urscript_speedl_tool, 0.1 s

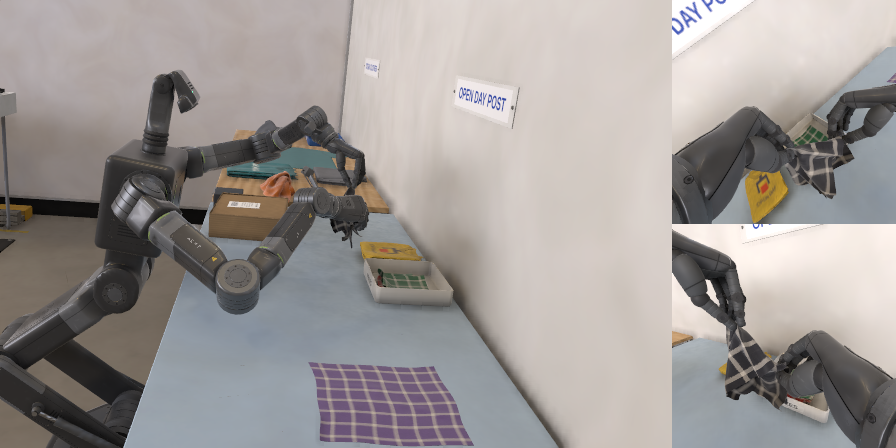R 88 456 1654, 11 66 74, 91 -36 18, 0, tips 15 44 122, 21 57 126, 5 55 124, -12 52 121, -28 54 109. L 86 378 1744, 21 96 -18, -95 24 20, 0, tips 16 -38 125, 22 -51 126, 4 -48 126, -13 -47 121, -28 -49 109. Base. Camera 674, 3 28 96, 100 -10 0

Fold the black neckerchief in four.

speedl(in_tool([0.032, -0.014, 0.040, -0.15, 0.47, 0.12]), a=5) # right
rq_move(254) # right
set_thumb([0.000, 0.000, 0.000]) # right
set_index([0.000, 0.000, 0.000]) # right
set_middle([0.000, 0.000, 0.000]) # right
set_ring([0.000, 0.000, 0.000]) # right
set_little([0.000, 0.000, 0.000]) # right
speedl(in_tool([0.010, -0.001, -0.047, 0.00, 0.00, 0.00]), a=5) # left
rq_move(255) # left
set_thumb([0.000, 0.000, 0.000]) # left
set_index([0.000, 0.000, 0.000]) # left
set_middle([0.000, 0.000, 0.000]) # left
set_ring([0.000, 0.000, 0.000]) # left
set_little([0.000, 0.000, 0.000]) # left
set_base([0.000, 0.000, 0.00])
